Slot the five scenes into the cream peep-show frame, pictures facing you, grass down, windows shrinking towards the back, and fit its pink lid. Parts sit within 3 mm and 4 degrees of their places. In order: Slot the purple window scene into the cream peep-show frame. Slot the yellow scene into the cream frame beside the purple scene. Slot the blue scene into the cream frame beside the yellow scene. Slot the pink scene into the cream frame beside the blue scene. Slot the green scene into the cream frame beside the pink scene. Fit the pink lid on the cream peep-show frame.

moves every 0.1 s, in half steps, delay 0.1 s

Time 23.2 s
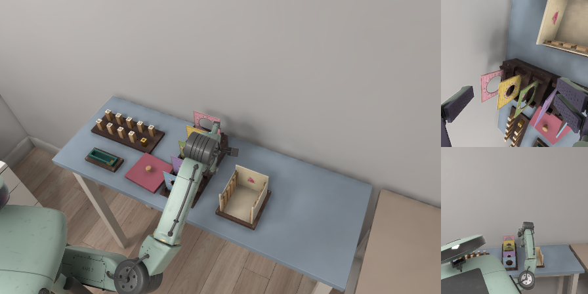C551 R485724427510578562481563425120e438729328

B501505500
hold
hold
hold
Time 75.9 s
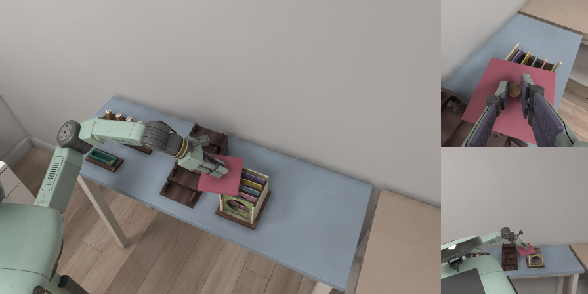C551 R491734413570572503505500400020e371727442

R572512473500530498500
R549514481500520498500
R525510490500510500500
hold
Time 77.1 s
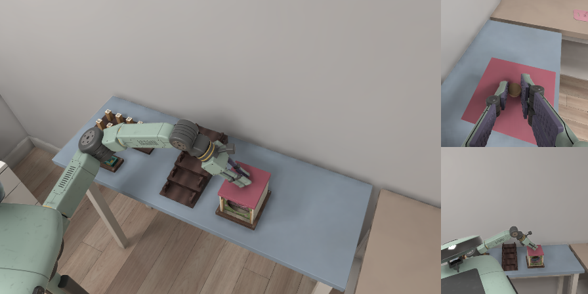C551 R507739407569571487482500402020e386732439

R500516500
R500516500
hold
hold
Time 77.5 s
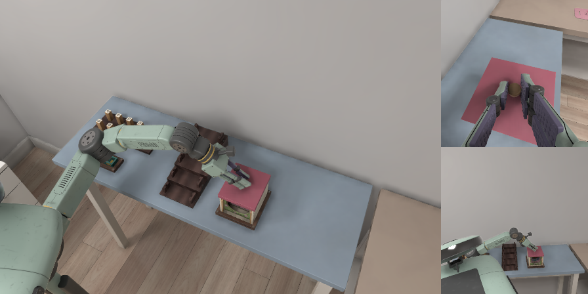C551 R507741407569571487482500402020e385734440

R500506500500502502500
R500502500500502502514
R500500500
hold
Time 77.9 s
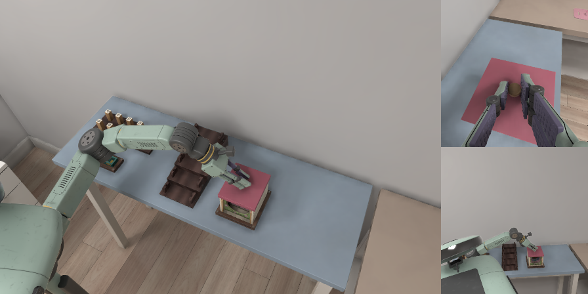C551 R507741407570571487482500402020e385734440

hold
hold
hold
R500496500
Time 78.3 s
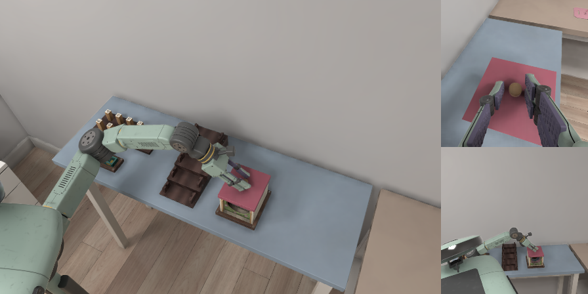C551 R507741407569571487481500402034e385734439

R492480501
R484458503500500500536
R472436506e488476499
R463424509e482472499
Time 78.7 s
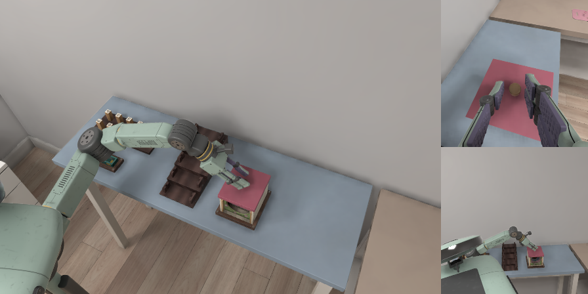C551 R506739407569571487481500402034e385732439

R453418509
R451420509
R455432509
R463448509
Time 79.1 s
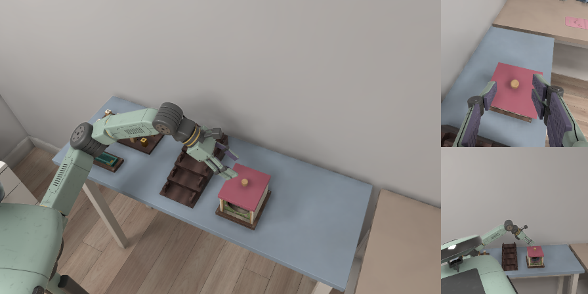C551 R498723409569571487481500402058e380725439

R478470504
hold
R500500500
hold
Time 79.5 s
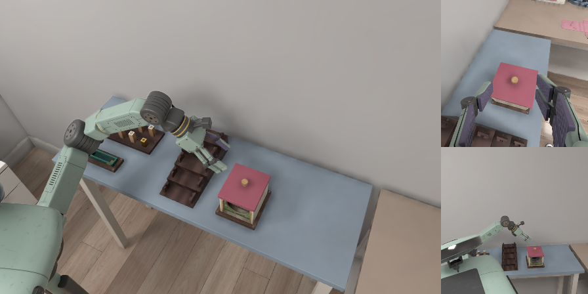C551 R492714410569571487481500402070e377722439

hold
hold
hold
hold
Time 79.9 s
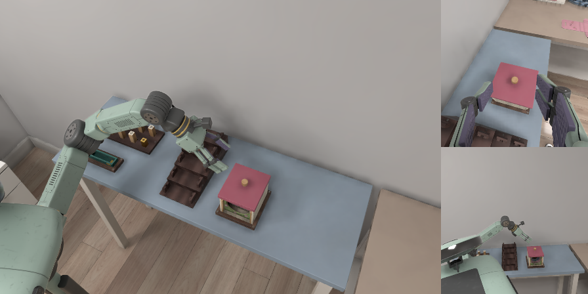C551 R492714410569571487481500402070e378722439

hold
hold
hold
hold
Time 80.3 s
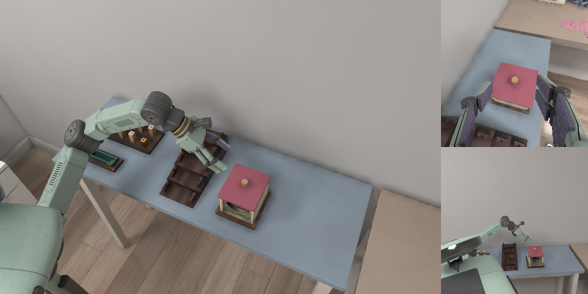C551 R492714410569571487481500402070e378722439

done
